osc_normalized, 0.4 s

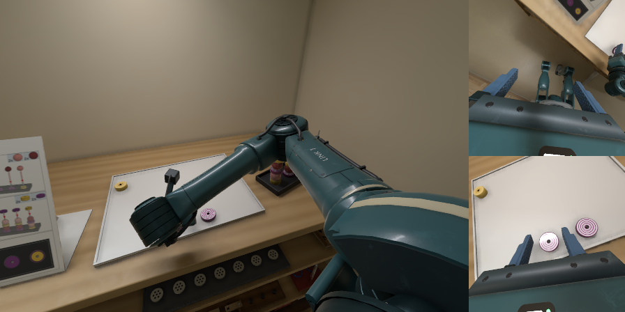R 468 -177 49, 62 -35 -71, -48 -88 1, 58. L 375 181 323, 0 0 -100, 0 -100 0, 110. Base. Head -41 31. Camera 97 -59 445, 65 -56 -51, -66 -76 0

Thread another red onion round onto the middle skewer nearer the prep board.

[-0.003, 0.005, -0.109, 0.000, 0.000, 0.000, -0.05, 0.000, 0.000, 0.000, 0.000, 0.000, 0.000, -1.00, 0.000, 0.000, 0.000, 0.000, 0.000]
